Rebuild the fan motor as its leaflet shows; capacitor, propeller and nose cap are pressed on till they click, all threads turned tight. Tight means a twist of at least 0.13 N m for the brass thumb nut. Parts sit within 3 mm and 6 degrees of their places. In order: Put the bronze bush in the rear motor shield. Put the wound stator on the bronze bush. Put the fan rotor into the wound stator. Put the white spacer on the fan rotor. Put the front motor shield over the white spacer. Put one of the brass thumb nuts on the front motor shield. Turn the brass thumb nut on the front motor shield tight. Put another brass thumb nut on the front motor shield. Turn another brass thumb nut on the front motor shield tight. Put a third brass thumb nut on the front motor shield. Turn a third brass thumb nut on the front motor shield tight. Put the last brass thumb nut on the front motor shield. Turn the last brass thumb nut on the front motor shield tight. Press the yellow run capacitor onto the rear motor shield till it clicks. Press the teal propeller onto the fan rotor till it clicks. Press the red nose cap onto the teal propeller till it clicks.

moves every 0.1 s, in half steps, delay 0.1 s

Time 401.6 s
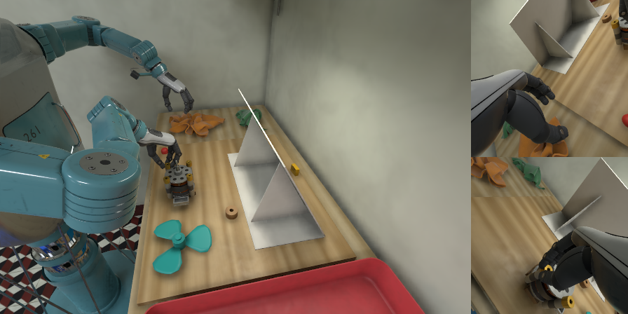C537 R448608387500600501587500548006t513535624i523551624m508561626e455557307 L445595456500600500402500519053t515487624i524420625m506419625e359534496

R500500500498536501500
R500500500500528500500t508519493i500498500
Rt501511496i500497499m498485493
Rt498513495i499495498m498489495
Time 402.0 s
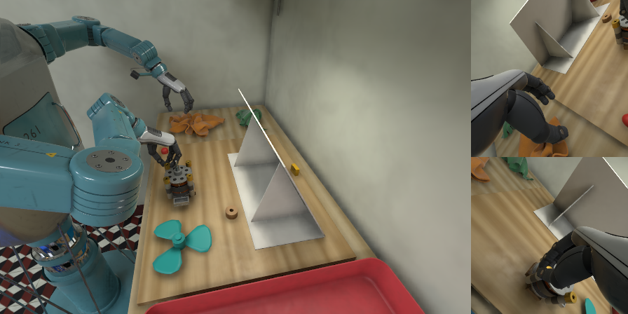C537 R448608388500600500594500533001t520540623i523551624m508560626e453559311 L445595456500600500402500519053t515487624i524420625m506419625e359534496

Rt497512495m498490496
hold
Rt497505498i499499499m499495497
R499502496498496501500t496493501i501509501m500503499
Rt496485502i501514501m500508499
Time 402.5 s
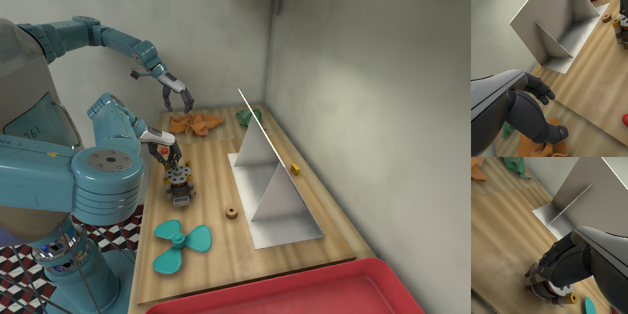C537 R448608388500600501595500532000t519542622i523552624m506559626e453559311 L445595456500600500402500519053t515487624i524420625m506419625e359534496

R499500496500494500500t495483502i501514501m500509500e505490496
R499500496500488500500t495484502
R499500498500480500500t498493500
R499500498500476500500t500499500m501500500
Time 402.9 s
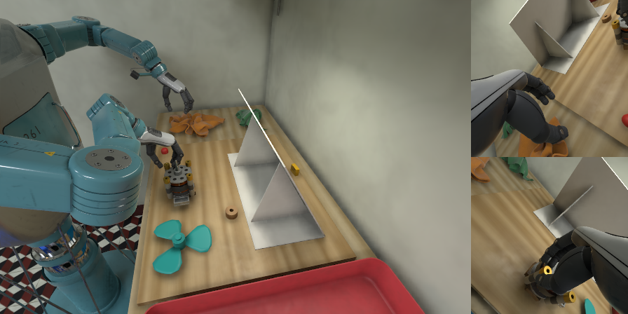C537 R448608387500600500593500536026t515526624i524566625m506567625e454558310 L445595456500600500402500520053t515487624i524420625m506419625e359534496

R499500498500476500500
R499500498500484500500t500502500m500499500
hold
Rt500501500
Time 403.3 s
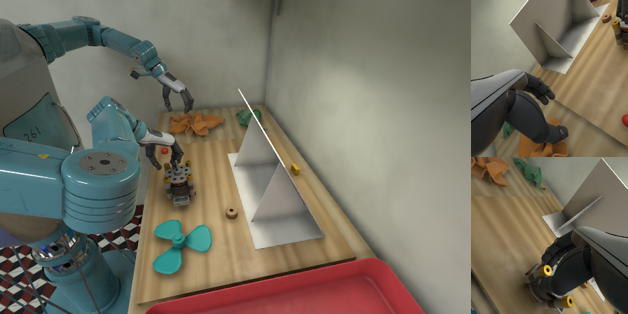C537 R448608387500600500587500550028t515525624i524568625m507568625e455556306 L445595456500600500402500519053t515487624i524420625m506419625e359534496

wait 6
Lt500501501i499498501m500501500
Lt500506501i498492501m499510497
Lt500514501i495484501m499529480
Lt500521499i494481499m499535461
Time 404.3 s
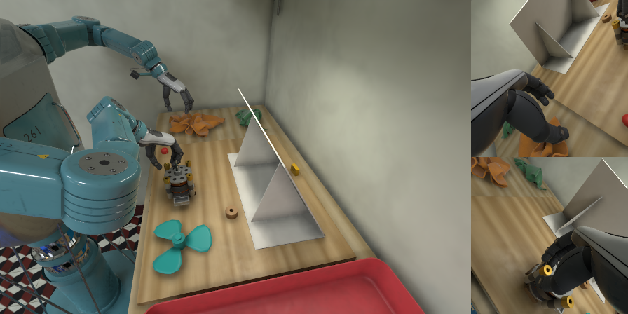C537 R448608387500600500586500550027t515526624i524568625m506567625e455556306 L445595456500600500402500519056t515491625i523415626m506425623e359534496

Lt500519498i494483497m500525456
Li498490498m500510470
Li497495499m501501487
Lm501501495
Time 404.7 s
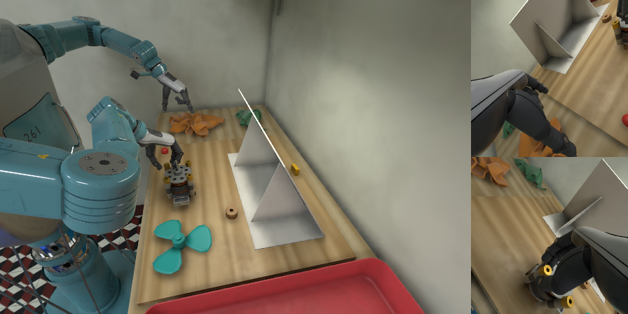C537 R448608387500600500586500550027t515526624i524568625m506567625e455556306 L445595456500600500402500519071t515511623i517394624m505456578e359534496

Li498500500
R499488498m500501500 L506500500498496501500t500490501i499505501
R500464497 L518500500491488502500t500485501i500511502
R508442491 L531500499483480502500t500485501i500516502
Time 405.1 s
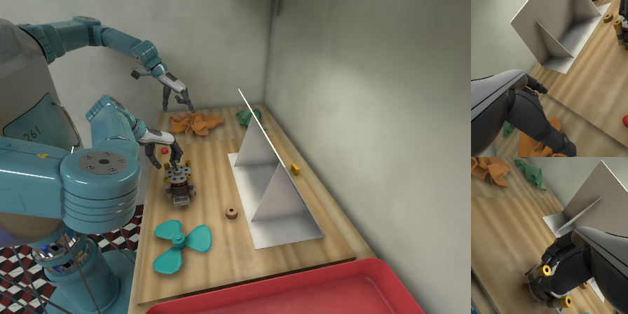C537 R448607387500600500586500550027t515526624i524568625m506568625e455556306 L446595456499600498401500517065t515507624i515397624m506457575e359534496

R516432476e512454474 L540500497477476501500t500488500i500514500
R529440454498498501500 L544502499476472503500t500488500i500512500
R541460435 L544502499476470500500t500486500i500511500
R551482421500496500500 L540500497477474498500t500487500i500512500
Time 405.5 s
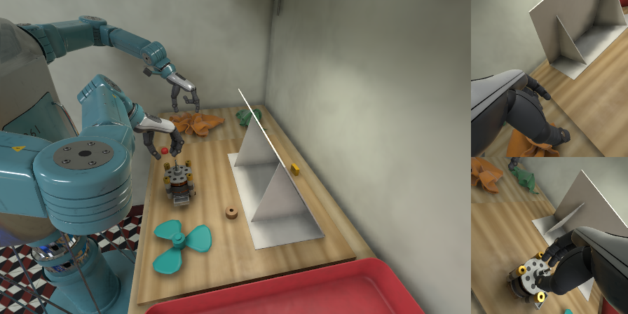C537 R452594379500600500586500551027t515526624i524568625m506568625e457548300 L455595455500598482400499498040t515491624i515415625m506457575e366533496

R553496414 L533500498482480497500t500489500i500512500
R553502411500498500500 L520500499489486499500t500491500i500512500
R554506413500496500500e465486396 Lt500502500i500502500
R554506413e460480405 L501500502499498498500t501494499i501508499m500500498
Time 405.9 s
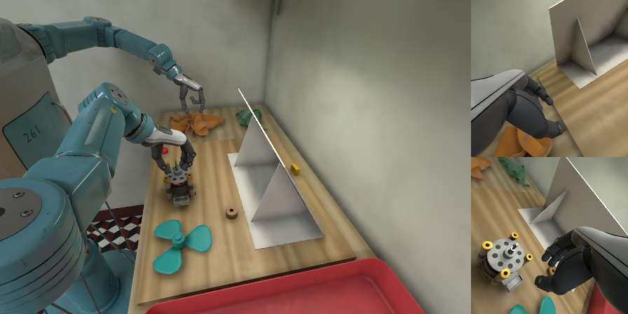C537 R464593361500600500585500553027t515526624i524568625m506568625e453545277 L461595454504596471401499485020t515478625i515429626m506457574e370534495

R554504413500498500500 Lt500498500i500503500m500499500
R554504413500498500500 Lt500496500
R556506412498496501500 Lt500498500i500502500m500500501
R556506412 Lt501490498i501511498m500500498
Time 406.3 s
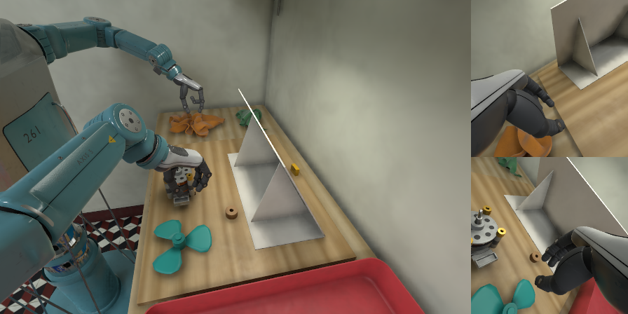C537 R475594342500600500584500555027t515526624i524568625m506568625e444542258 L461595455504595470401500485017t515475624i515432626m506456574e370534495

R554506413500498500500 Lt500499500i499500500m500501500
R548504424 Li499498500
R537502442500498500500 Lt499504501i499494501m500500501
R524502463
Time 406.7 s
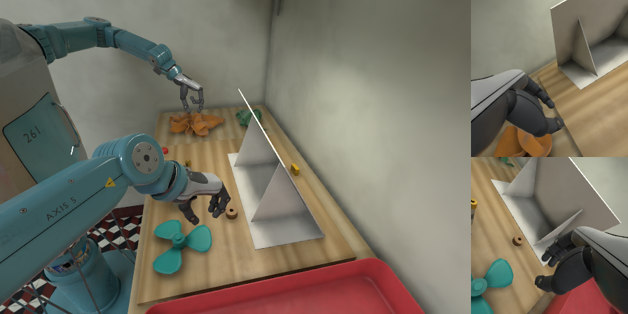C537 R486595325500600500583500556027t515526624i524568625m506568625e434540247 L461595454504595470401500485012t516473624i515434625m506457574e370534495

L500500500
hold
R500500500
hold
B500502496
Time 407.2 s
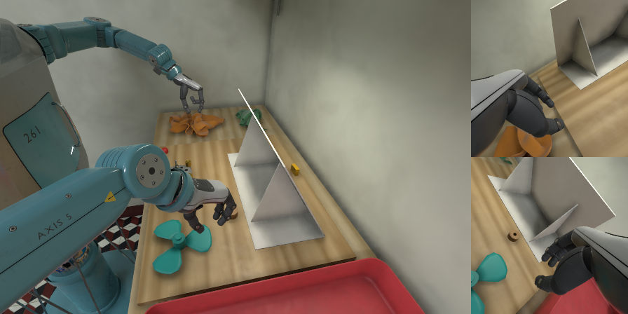C537 R488595322500600500582500557027t515526624i524568625m506568625e432540245 L461595454504595471401500485015t515474624i515433625m507456574e370534495

B501510484
B503520468
B504529453
B505535442
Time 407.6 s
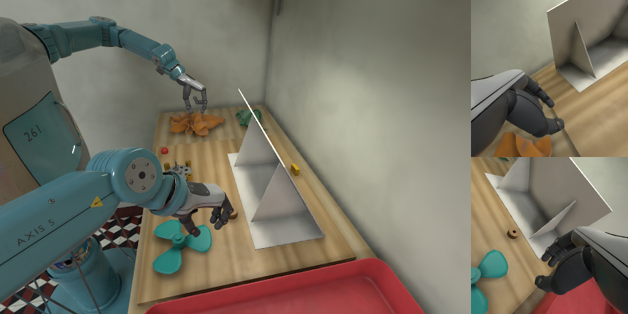C537 R486595319500600500585500553027t515526624i524568625m506568625e426540246 L465595453503596471401500490015t515474624i515433625m507456574e376534499

L500500500 B506539435
B506539434
B506537438
B505532447
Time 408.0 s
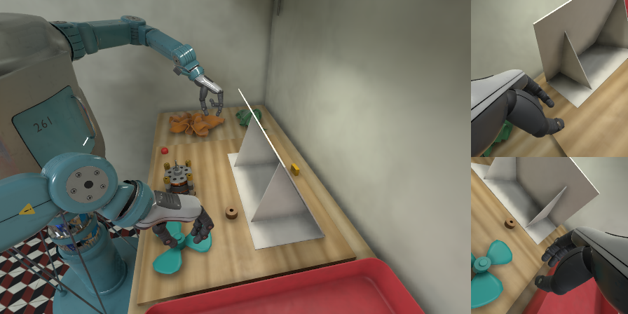C537 R475595312500600500594500533027t515526624i524568625m506568625e397540253 L483595446496595470401500511015t515474624i515433625m507456574e409534511

B504525459
B502515475
B501505491
hold
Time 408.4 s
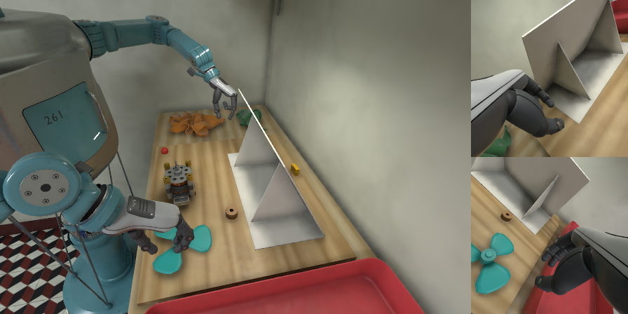C537 R469595309500600500597500523027t515526624i524568625m506568625e388540258 L492595442493595471402500522015t515474624i515433625m507456574e422534513

hold
hold
hold
hold
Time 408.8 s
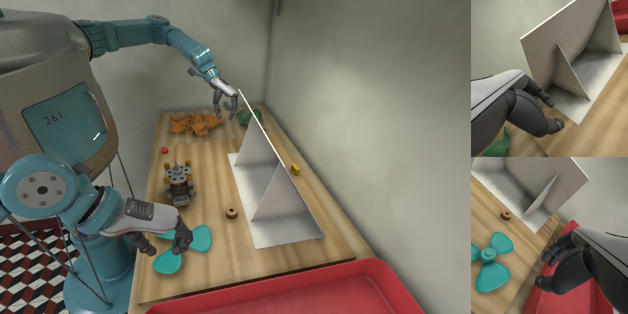C537 R469595308500600500597500523027t515526624i524568625m506568625e388540257 L492595442493595471402500522015t515474624i515433625m507456574e422534513

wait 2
R500498500 L500498500
Re499504498 Le498506501
Re500510497 Le498512501
Re502514496 Le498516504
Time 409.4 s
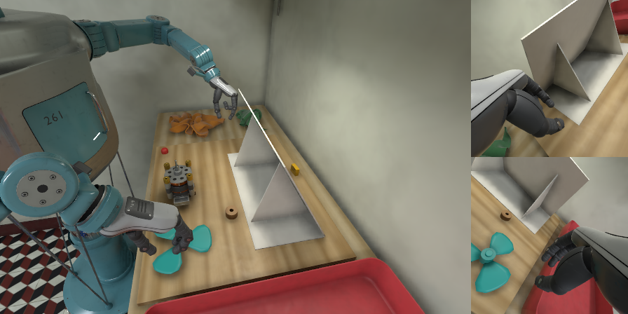C537 R469595308500600500597500523027t515526624i524568625m506568625e388540257 L492595442493595471402500522015t515474624i515433625m507456574e422535513

Re502516496 Le498518504
Re502520496 Le498522504
R500496500e502522496 Le498526504
Re503524495 L500498500e498530504
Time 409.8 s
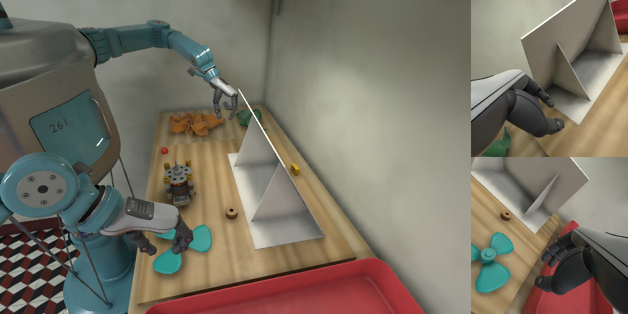C537 R469595308500600500597500523027t515526624i524568625m506568625e388543257 L492595442493595471402500522015t515474624i515433625m507456574e421539514

Re503526495 L500498500e498532504
Re505528496 Le500532503
Re505524496 Le500528503
Re505522496 Le503528503
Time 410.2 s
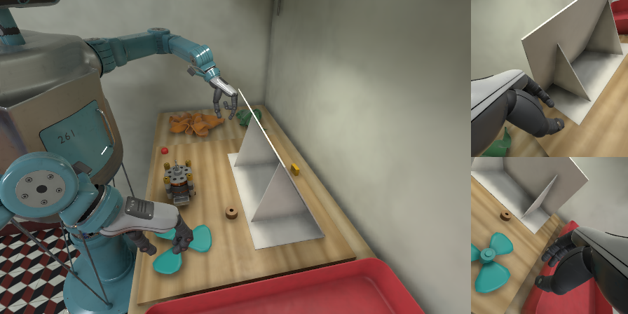C537 R469595308500600500597500523027t515526624i524568625m506568625e389549256 L492595442493595471402500522015t515474624i515433625m507456574e421546515

R500500500e506524495 Le503528503
Re509530495 Le503534503
Re509534495 Le504540502
Re510532496 Le506538500
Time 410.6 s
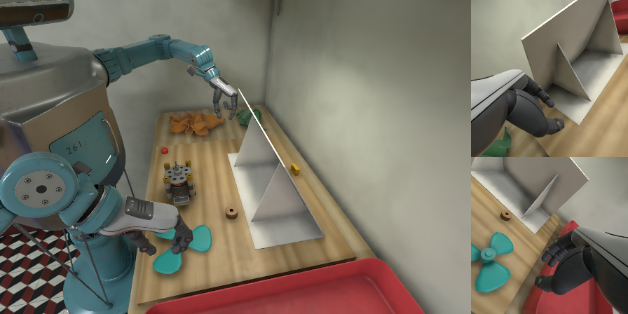C537 R469595308500600500597500523027t515526624i524568625m506568625e390555255 L491595442494595471402500522015t515474624i515433625m507456574e421552515

Re510528496 Le506532500
Re510526496 L500500500e506532500
R500502500e510526496 L500502500e508532501
Re513528497 Le508534501
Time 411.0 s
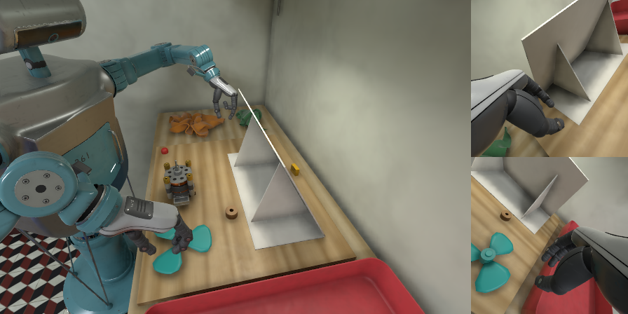C537 R469595308500600500597500523027t515526624i524568625m506568625e393561254 L491595442494595471402500522015t515474624i515433625m507456574e423560516

Re516532497 Le511538498
Re514528498 Le510532499
Re510518499 Le507522499
R500502500e507510499 L500500500e504514499
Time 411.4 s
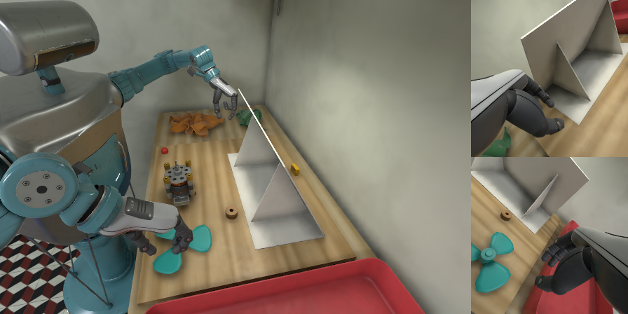C537 R469595308500600500597500523027t515526624i524568625m506568625e395567253 L492595442493595471402500522015t515474624i515433625m507456574e425567515

Re504508499 L500504500e503508497
Le503504500
hold
hold
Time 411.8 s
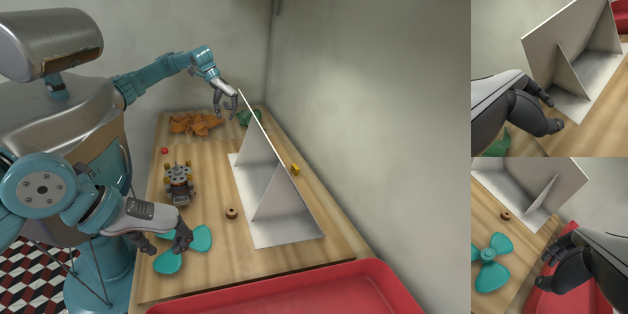C537 R469595308500600500597500523027t515526624i524568625m506568625e396569253 L492595442493595471402500522015t515474624i515433626m507456574e425569515

hold
L503502500498500501500t500499500i500501500
L514504509491498502500
L527506519481496503500
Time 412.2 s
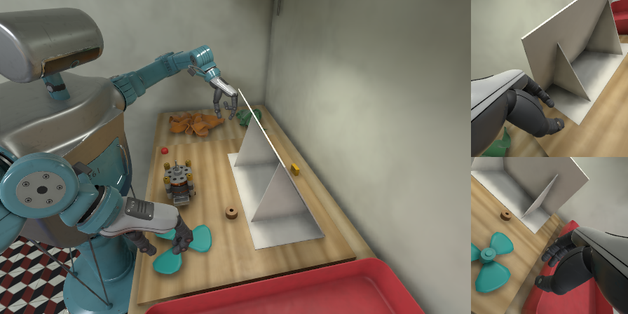C537 R469595308500600500597500523027t515526624i524568625m506568625e396569253 L492595442493595470402500522014t515474624i515433626m507456574e426569515

L542508530473496505500
L551510535467494508500
R500500500 L557512535464492507500
L561512534464492505500
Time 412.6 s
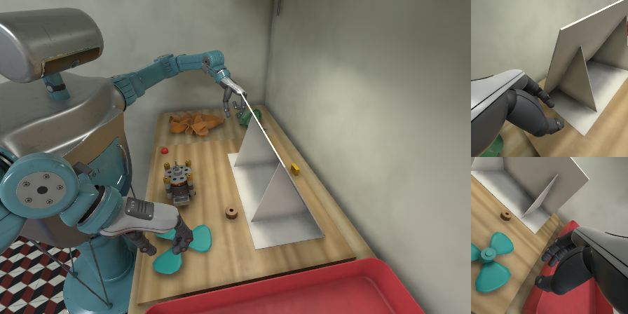C537 R469595308500600500597500523027t515526624i524568625m506568625e396569253 L501596447490586450402499518013t515473624i515433626m507456574e423571516

L572510525469494504500
L583508513471494504500
L587506499476494503500
L586502489480494501500
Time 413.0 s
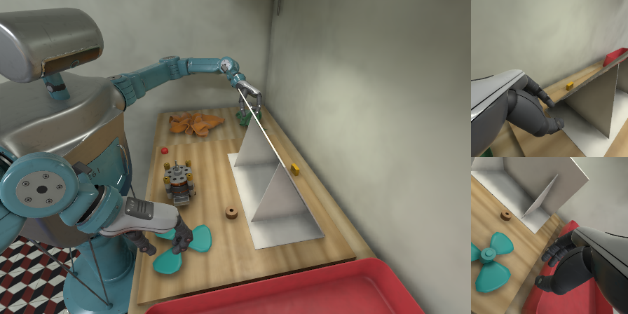C537 R469595308500600500597500523027t515526624i524568625m506568625e396569253 L517598451490572431401500514013t515473624i515433626m507456574e429572514

L583502483484496500500
L581506480486496499500
L571514475489496499500
L556522467492498499500e548510458
